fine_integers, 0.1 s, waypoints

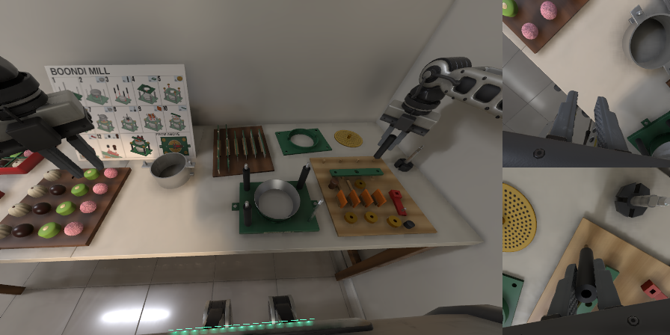R 500 -461 941, 0 0 -100, -75 -66 0, 19. L 341 290 1061, 0 0 -100, 57 -82 0, 22. Base. Camera 118 -5 1295, 66 -4 -75, -6 -100 0
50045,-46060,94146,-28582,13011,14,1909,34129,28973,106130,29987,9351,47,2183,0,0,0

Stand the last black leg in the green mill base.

47035,-41769,96953,-28571,13071,-37,6,34142,28959,106118,29961,9265,34,2184,-9,-2,-2
